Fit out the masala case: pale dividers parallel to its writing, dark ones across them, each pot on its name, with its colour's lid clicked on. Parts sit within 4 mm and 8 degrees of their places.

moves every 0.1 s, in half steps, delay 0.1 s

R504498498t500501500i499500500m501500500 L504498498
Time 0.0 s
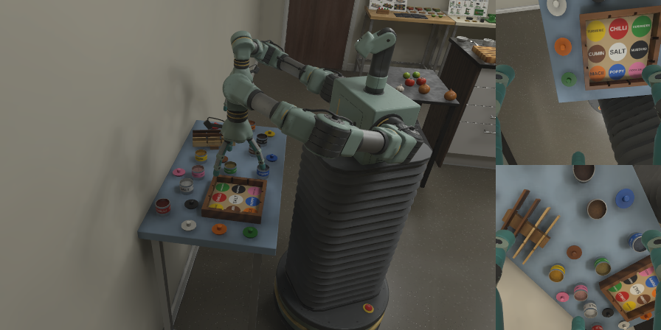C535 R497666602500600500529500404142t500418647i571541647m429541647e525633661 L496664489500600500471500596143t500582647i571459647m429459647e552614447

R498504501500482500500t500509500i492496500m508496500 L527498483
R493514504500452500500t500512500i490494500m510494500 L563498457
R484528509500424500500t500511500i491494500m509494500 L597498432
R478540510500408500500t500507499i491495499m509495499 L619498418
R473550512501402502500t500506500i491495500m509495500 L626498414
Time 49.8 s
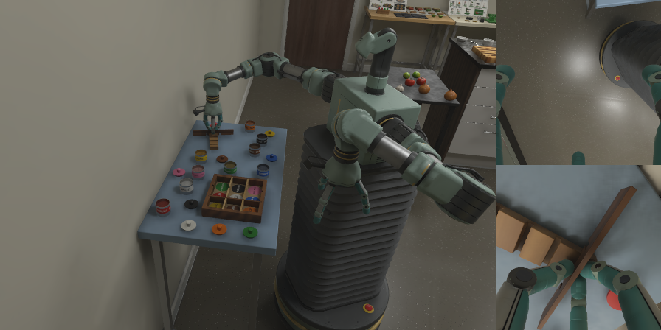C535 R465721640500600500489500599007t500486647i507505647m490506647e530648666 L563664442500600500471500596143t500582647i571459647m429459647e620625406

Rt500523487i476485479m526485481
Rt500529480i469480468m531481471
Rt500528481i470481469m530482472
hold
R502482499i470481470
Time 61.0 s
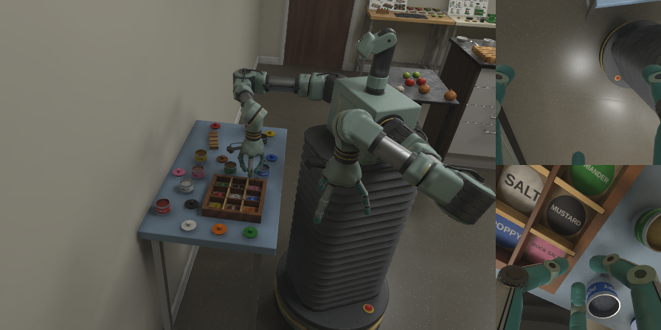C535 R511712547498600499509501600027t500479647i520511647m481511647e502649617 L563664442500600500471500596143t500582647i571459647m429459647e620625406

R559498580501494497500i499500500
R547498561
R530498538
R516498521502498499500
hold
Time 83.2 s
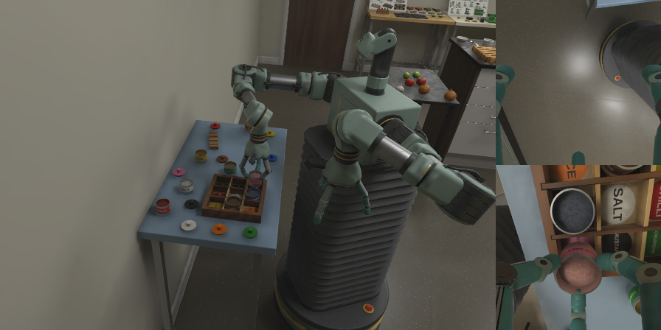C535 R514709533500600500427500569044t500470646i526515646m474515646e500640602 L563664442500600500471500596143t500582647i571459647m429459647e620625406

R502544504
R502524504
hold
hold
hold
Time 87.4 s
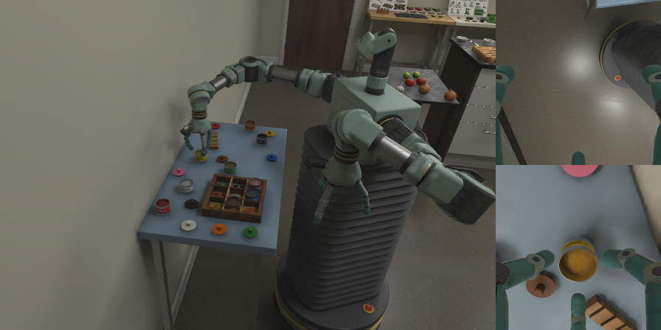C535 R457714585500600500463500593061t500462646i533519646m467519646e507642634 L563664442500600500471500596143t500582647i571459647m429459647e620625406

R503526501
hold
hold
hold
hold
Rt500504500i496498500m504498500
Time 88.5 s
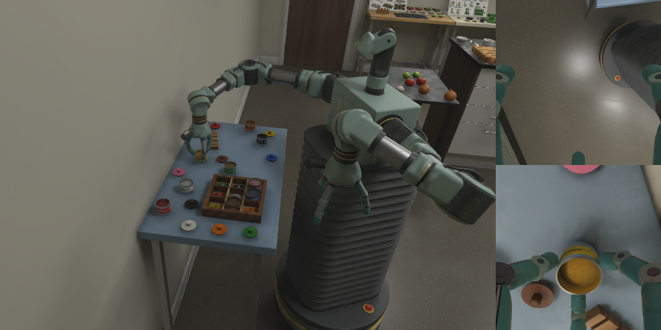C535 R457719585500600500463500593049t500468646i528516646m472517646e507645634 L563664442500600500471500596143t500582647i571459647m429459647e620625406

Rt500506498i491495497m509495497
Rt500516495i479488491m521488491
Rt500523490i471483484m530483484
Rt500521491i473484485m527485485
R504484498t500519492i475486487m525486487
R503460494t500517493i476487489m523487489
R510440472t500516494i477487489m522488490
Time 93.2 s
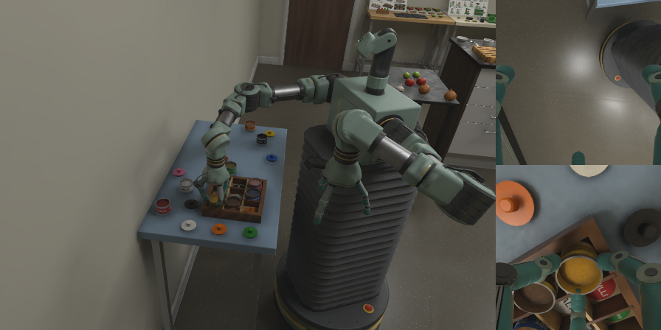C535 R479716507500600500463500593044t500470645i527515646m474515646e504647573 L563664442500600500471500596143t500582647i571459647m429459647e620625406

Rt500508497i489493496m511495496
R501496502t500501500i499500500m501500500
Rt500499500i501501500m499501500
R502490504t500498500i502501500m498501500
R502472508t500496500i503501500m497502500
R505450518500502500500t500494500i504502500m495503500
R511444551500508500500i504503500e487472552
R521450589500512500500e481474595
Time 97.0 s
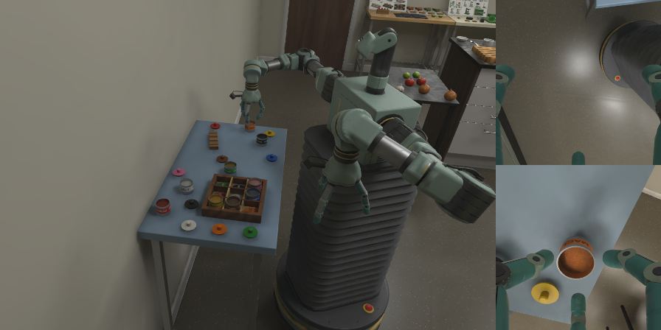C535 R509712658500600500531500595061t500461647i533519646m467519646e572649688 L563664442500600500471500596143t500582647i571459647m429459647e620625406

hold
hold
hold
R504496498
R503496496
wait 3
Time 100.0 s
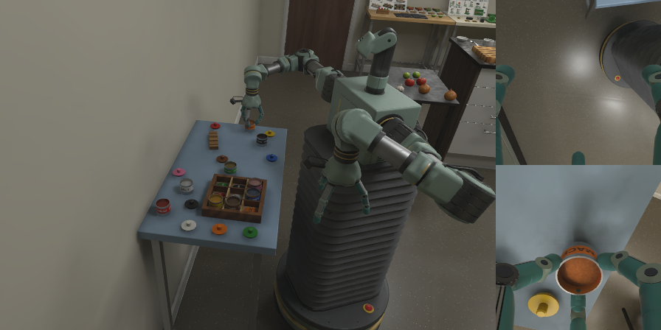C535 R509717657499600500531500595045t500471646i527515646m473515646e572649688 L563664442500600500471500596143t500582647i571459647m429459647e620625406

R503418426500502500500t500510497i487492495
R504434389
R503456367
R503474353500502500500
R504486348
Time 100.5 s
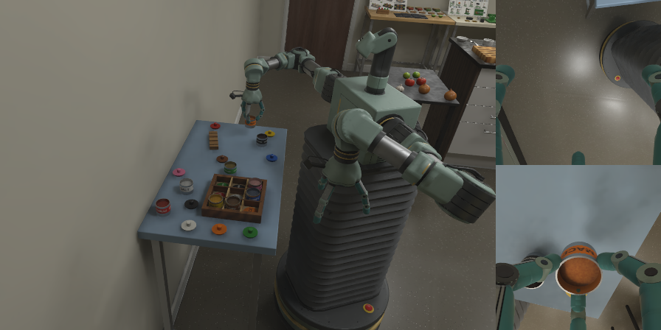C535 R509705640499600500532500595045t500470646i527515646m473515646e565647687 L563664442500600500471500596143t500582647i571459647m429459647e620625406

R504490348500502500500
R506492347e373478430
R504492348499504498500
R503492346
R503492346
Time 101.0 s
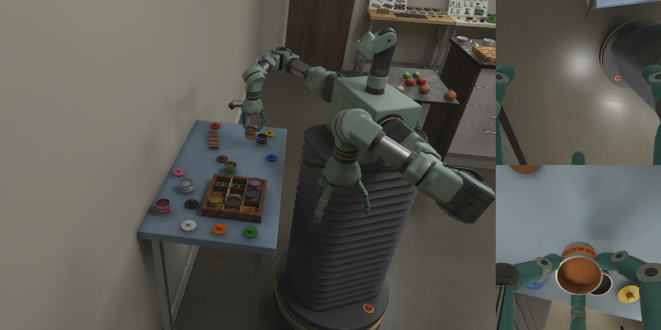C535 R509703611500600500534500594045t500470646i527515646m473515646e542644676 L563664442500600500471500596143t500582647i571459647m429459647e620625406

R503492346498502501500
R506492347498502501500
R504492348
R504492348498502501500
R504492348
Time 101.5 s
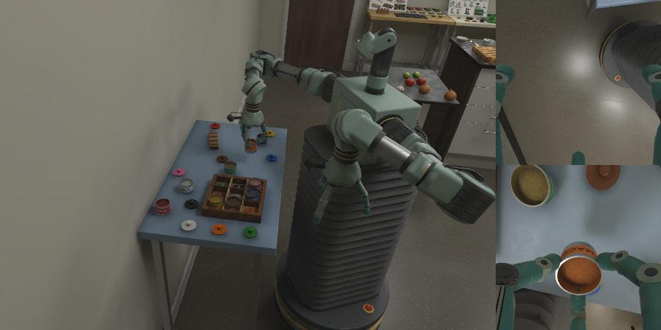C535 R509702581500600500535500594045t500470646i527515646m473515646e518642653 L563664442500600500471500596143t500582647i571459647m429459647e620625406

R503492346498504501500i487493496m512493496
R504492348
R504492348
R504492348
R504492348498502501500t500509497i488493495m511493496
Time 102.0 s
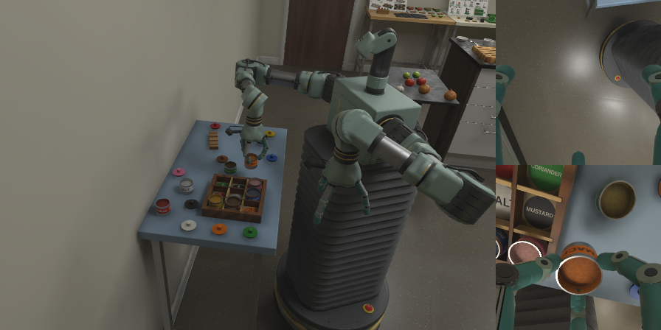C535 R509701551499600500537500593045t500471646i527516647m473515646e503642624 L563664442500600500471500596143t500582647i571459647m429459647e620625406

R504492348
R502492349498504501500
R503492350
R503494358
R504496368t500510496i488492495m513493495
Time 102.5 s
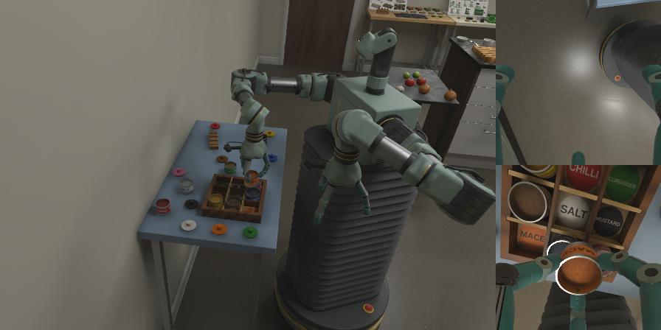C535 R510700521500600500539500592045t500470646i527516646m473515646e500641593 L563664441500600500471500596143t500582647i571459647m429459647e620625406

R503504392498502501500
R502508419
R501508452t500512496i485491494m514492494
Rt500513495i483490493m516491493
Ri483489493
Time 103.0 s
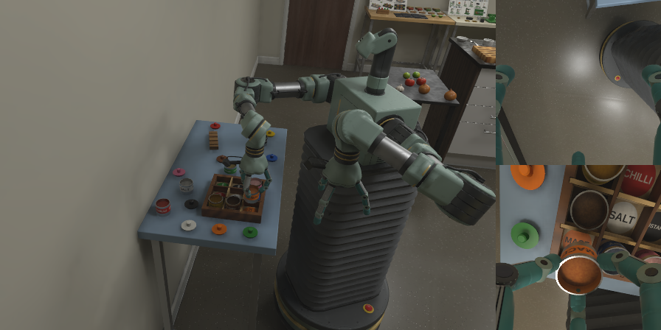C535 R510702502499600500539500592045t500470646i527516646m474515646e504641573 L563664441500600500471500596143t500582647i571459647m429459647e620625406

R503498501t500514495
Ri482489492m517490493
hold
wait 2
R501496506
hold
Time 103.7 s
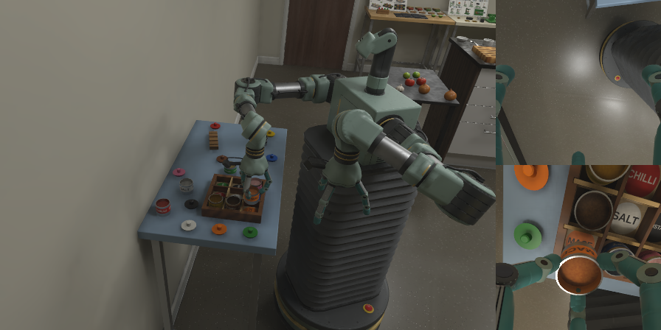C535 R510702502499600499539501592044t500471646i527515646m474515646e504642572 L563664442500600500471500596143t500582647i571459647m429459647e620625406

hold
hold
hold
R502522504
R502544504
R502568504
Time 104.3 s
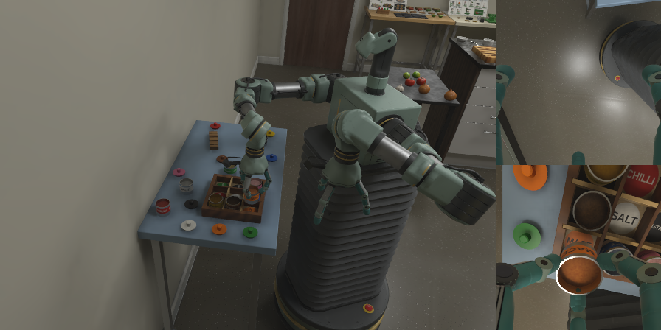C535 R510702502499600499539501592044t500471646i527515646m474515646e504642573 L563664442500600500471500596143t500582647i571459647m429459647e620625406

R500572504
R499562503500500500500
R502546504
hold
hold
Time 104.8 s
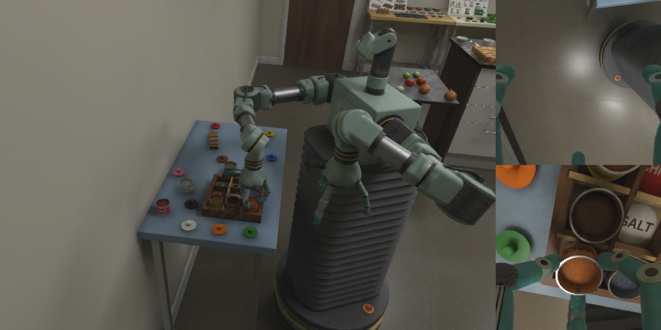C535 R510715502499600500539500592044t500471646i527515646m474515646e504650573 L563664442500600500471500596143t500582647i571459647m429459647e620625406

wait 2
Rt500507498i491494497m509495497
Rt500501500i499500500m501500500
R501496502t500499500i501501500m499501500
R501490502t500497500i502501500m498501500
R501462502t500496500i503501500m497501500
R501428502t500494500i505503500m495503500
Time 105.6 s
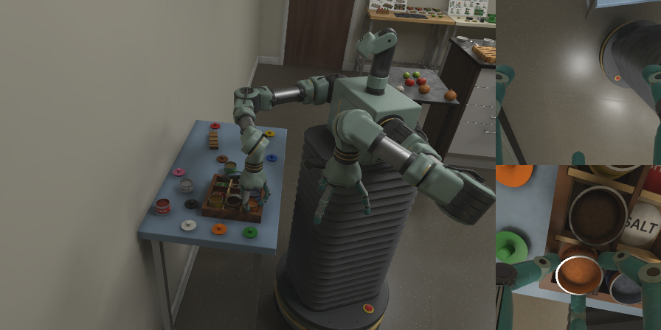C535 R510716502499600500539500592049t500468646i529517646m472516646e504651573 L563664442500600500471500596143t500582647i571459647m429459647e620625406

R501408502t500495500i504502500
R502410504
R504436503t500498500
hold
hold
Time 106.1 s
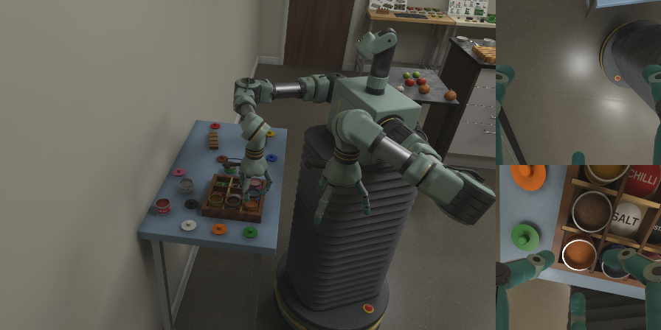C535 R510702502499600500539501592060t500462646i533519646m467519646e504641573 L563664442500600500471500596143t500582647i571459647m429459647e620625406

hold
hold
R502496504
B503506502
B507516504
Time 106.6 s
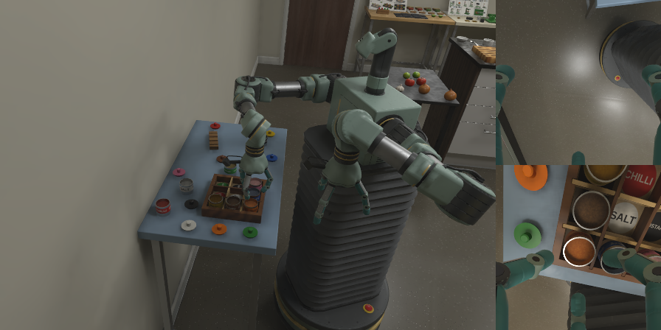C535 R510701502499600500539501592061t500461646i534519646m467519646e504640573 L563664442500600500471500596143t500582647i571459647m429459647e620625406

B512529508
B516540511
B520549514
B523556515
B525560516
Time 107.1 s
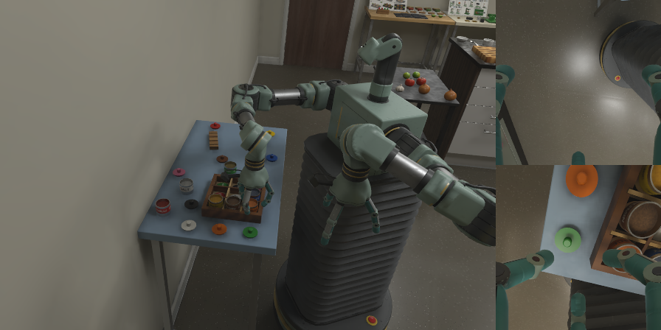C535 R510701479500600500536501593061t500461646i534519646m467519646e502640553 L565664420500600500468500595143t500582647i571459647m429459647e623625390

B525561516
B524559516
B523555515
B520548513
B516539511
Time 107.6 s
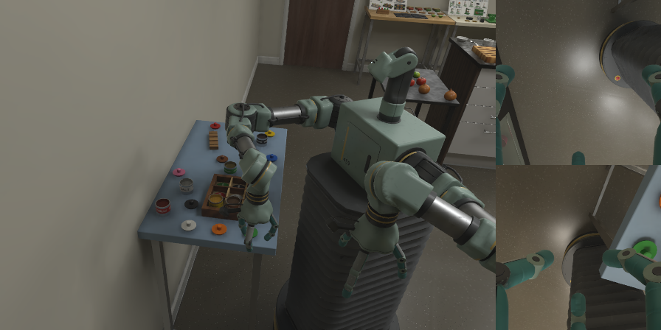C535 R511700442499600500531500595061t500461646i534519646m467519646e499640515 L570664386500600500463500593143t500582647i571459647m429459647e629625359

B511528508
B507516505
hold
hold
hold
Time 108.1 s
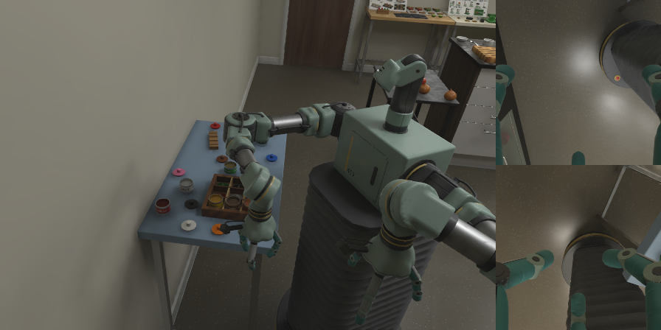C535 R512700429499600500529500596061t500461646i534519646m467519646e498640499 L572664374500600500461500592143t500582647i571459647m429459647e631625345

hold
hold
hold
hold
hold
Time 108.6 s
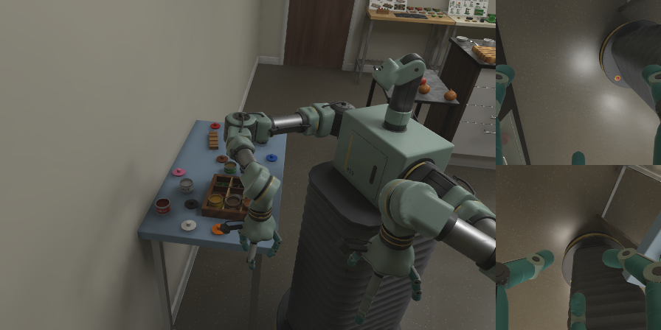C535 R512701429499600500529500596061t500461646i534519646m467519646e498640498 L572664374500600500461500592143t500582647i571459647m429459647e632625346

hold
R488500525500508500500
R474502548500518500500
R454506579500526500500
R440508603500528500500 L501498502
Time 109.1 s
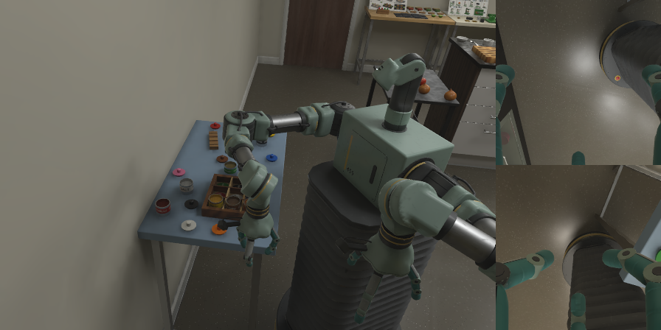C535 R510701433499600500534500594061t500461646i534519646m467519646e497640501 L572664375500600500461500592143t500582647i571459647m429459647e632625346

R431510617500530500500
R428512623500530500500
R427512626500530500500
R427512626500530500500
R425510627500530500500
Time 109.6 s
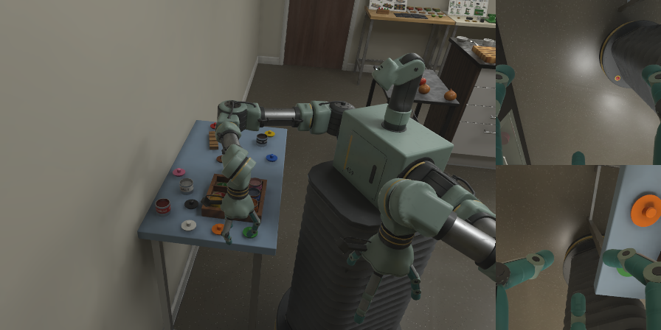C535 R496703455499600499552501586061t500461646i534519646m467519646e492642523 L572664375500600500461500592143t500582647i571459647m429459647e632625346

R425510627500530500500
R425510627500530500500
R425512627502530499500
R425512627502530499500
R425512627500530500500
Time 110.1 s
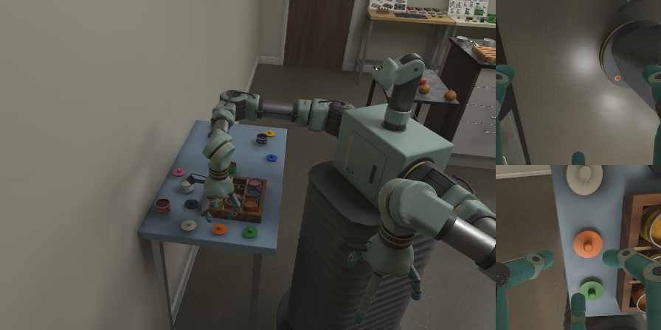C535 R481706479500600500568501573061t500461646i534519646m467519646e492643547 L572664375500600500461500592143t500582647i571459647m429459647e632625345

R425512627500528500500
R425512627500528500500
R425512627500528500500
R425512627500530500500
R425512627500530500500
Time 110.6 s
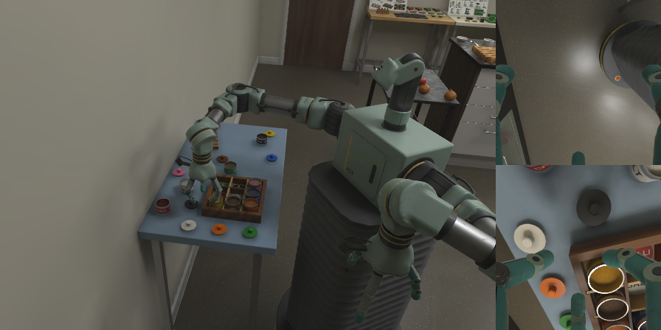C535 R467709503500600499581500559061t500461646i534519646m467519646e497645566 L572664375500600500461500592143t500582647i571459647m429459647e632625345

R427510626501530502500
R429510620501530502500
R435508612501530502500
R446508593500530500500
R459504572500528500500
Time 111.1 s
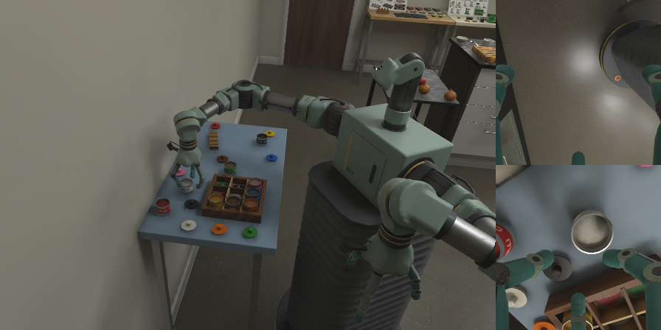C535 R453711526500600499591500541061t500461646i534519646m467519646e501646577 L572664375500600500461500592143t500582647i571459647m429459647e632625345

R475502543500520500500
hold
R498498508
hold
hold
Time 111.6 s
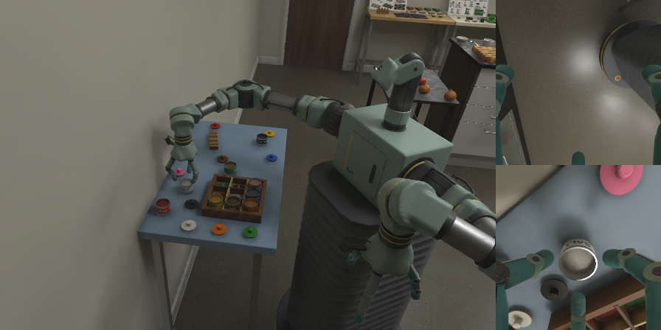C535 R448712534500600499595500531061t500461646i534519646m467519646e503646579 L571664375500600500461500592143t500582647i571459647m429459647e632625345

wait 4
R504498498
hold
hold
R502496499
hold
hold
R502512499
R502528499
R502538499
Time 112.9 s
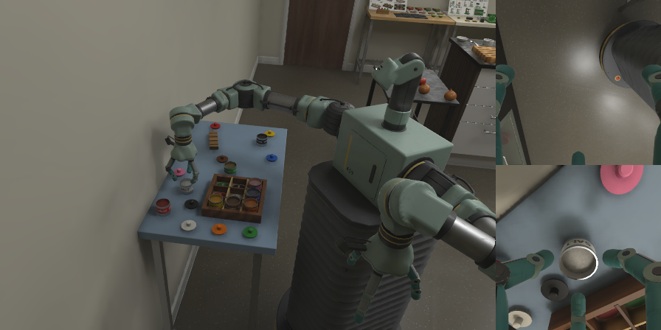C535 R448712533500600499595500531061t500461646i534519646m467519646e502647579 L571664375500600500461500592143t500582647i571459647m429459647e632625345

R502536499501500502500
R503524501
R503512501
hold
hold
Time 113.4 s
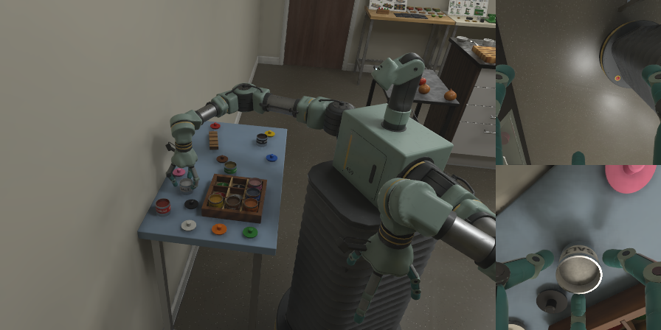C535 R448718533500600500595500531061t500461646i534519646m467519646e502650578 L571664375500600500461500592143t500582647i571459647m429459647e632625345

hold
Rt500504500i496498500m504498500
hold
Rt500504500i496498500
Rt500504500i496498500m504498500
Rt500504500i496498500
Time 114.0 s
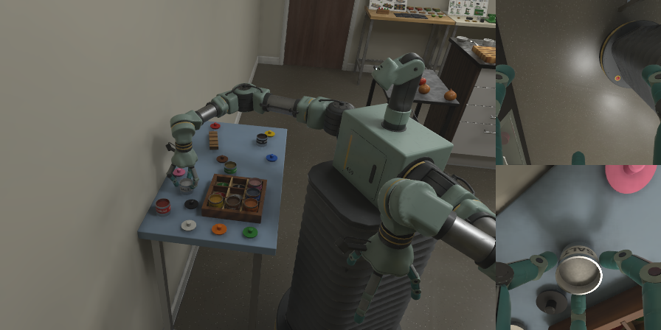C535 R448719533500600500595500531052t500466646i530517646m470517646e502650578 L571664375500600500461500592143t500582647i571459647m429459647e632625345

Rt500504500i496498500m504498500
Rt500506498i491495497m509495497
Rt500516494i479488491m521488491
R504482500500502500500t500522491i472484485m528484485
R508456498t500519492i475486487m525486487
R528434494500508500500t500518493i477487489m523487489
R562424485500512500500t500517494i479488490m521488491
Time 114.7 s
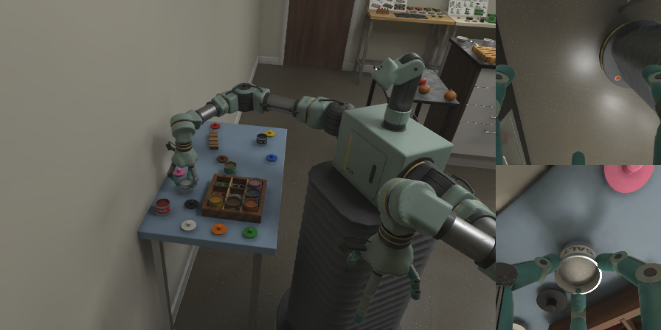C535 R448717533500600500595500531044t500470646i526515646m474515646e502649578 L571664375500600500461500592143t500582647i571459647m429459647e632625345

R598434475500516500500t500516494m520488491
R625450467500518500500i480488491
R641464463500520500500t500515494
R647476461501522497500
R646480462501522497500i481489491m519489491
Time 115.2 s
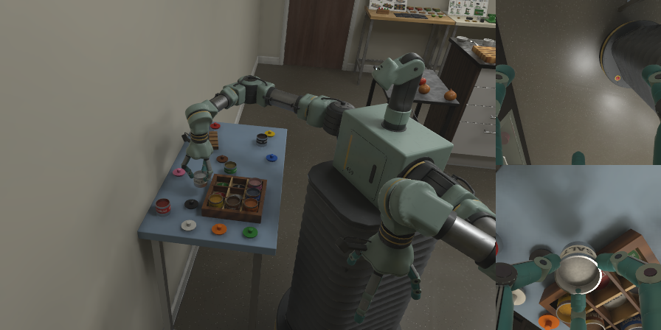C535 R465706528499600500598501521044t500470646i526515646m474515646e507644586 L572664375500600500461500592143t500582647i571459647m429459647e632625345

R641484463501520497500
R624486469499518498500
R600490475499516498500t500516494i480488491m520488491
R571492484499512498500
hold
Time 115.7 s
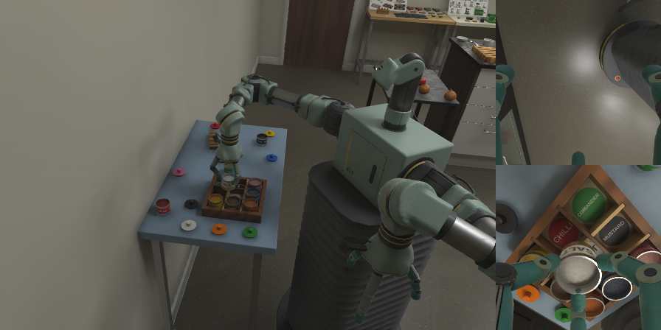C535 R491703521499600500600501508044t500470646i526515646m474515646e509645589 L572664375500600500461500592143t500582647i571459647m429459647e632625346

hold
R506498499
hold
hold
R504518500
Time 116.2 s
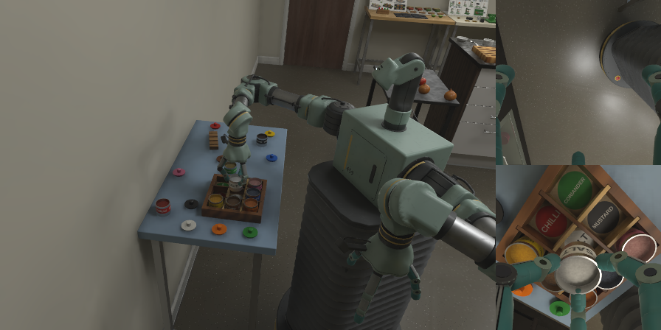C535 R496702520500600500600500505044t500470646i526515646m474515646e509645589 L571664375500600500461500592143t500582647i571459647m429459647e632625345

R506540499
R506562499
R504570500
R504560500
R503544501
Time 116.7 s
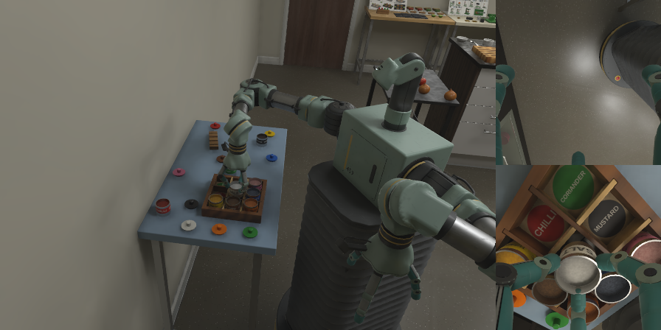C535 R496711520500600500600500505044t500470646i526515646m474515646e509649589 L572664375500600500461500592143t500582647i571459647m429459647e632625346

R503524501
hold
hold
hold
hold
Rt500508497i490494496m510494496
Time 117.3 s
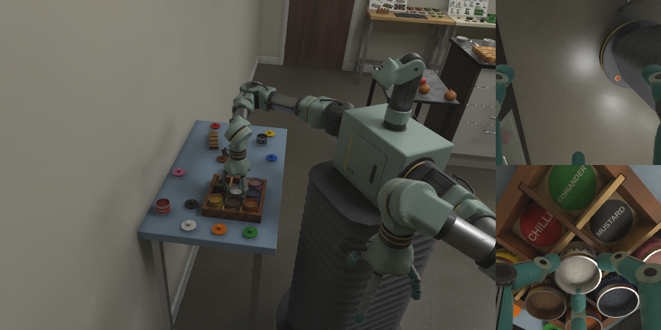C535 R496716520500600500600500505045t500469646i526515646m474515646e509652589 L572664375500600500461500592143t500582647i571459647m429459647e632625346

R501498502t500499500i499500500m501500500
R501496502t500499500i501501500m499501500
R501492502t500498500i502501500m498501500
R498474501500502500500t500497500i503502500m497501500
R490456499500506500500t500495500i505503500m496502500
R460448490498522501500m496502500
R425454479498540501500t500497500
R395472470498554501500m498501500
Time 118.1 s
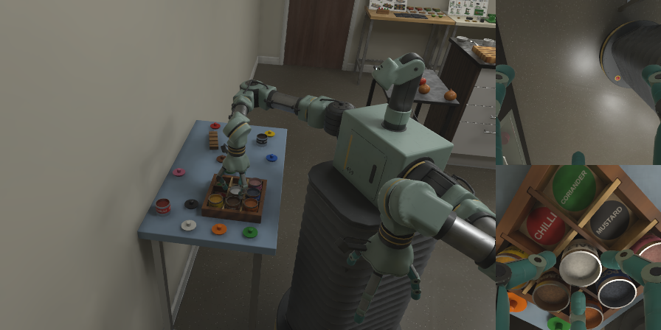C535 R495711519500600500600500502057t500463646i532518646m469518646e509650588 L572664375500600500461500592143t500582647i571459647m429459647e632625345

R378486464498560501500
R371498463499564503500t500499501
R371506463499564503500
R370508466499564503500i501500500
R370508466499564503500
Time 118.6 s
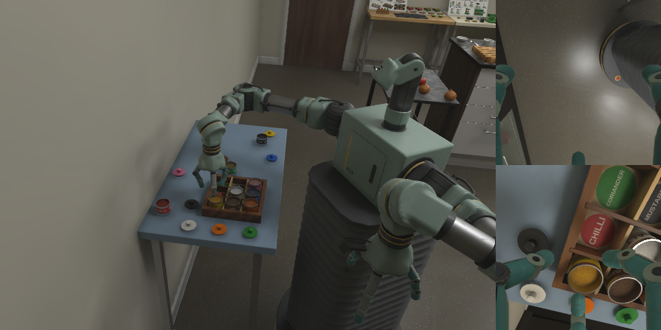C535 R472708513500600499593500464061t500461647i533519646m467519646e502650577 L571664375500600500461500592143t500582647i571459647m429459647e632625345

R369508464499564503500
R371508463500564504500
R375508465500564504500
R384506467500562504500
R404504474500554504500
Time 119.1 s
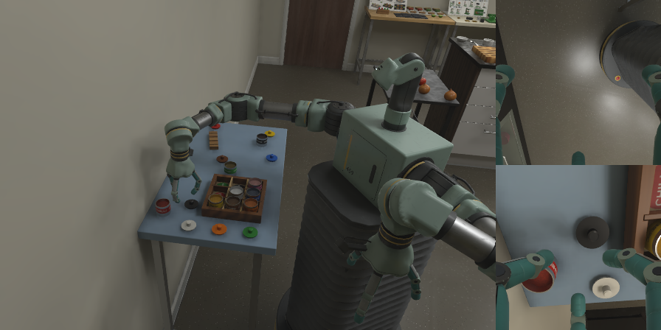C535 R446710506499600499570501428061t500461647i534519646m467519646e494652559 L571664375500600500461500592143t500582647i571459647m429459647e632625345

R428502480500544504500
R456500490
hold
R493498499
hold
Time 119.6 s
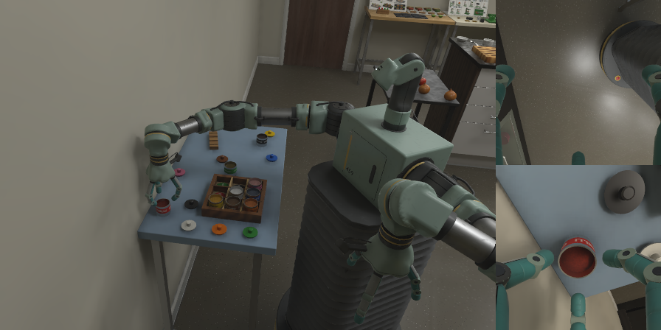C535 R432711502497600500548501412061t500461647i534519646m467519646e492652543 L572664375500600500461500592143t500582647i571459647m429459647e632625346

hold
R503498501500502500500
hold
hold
R505514504
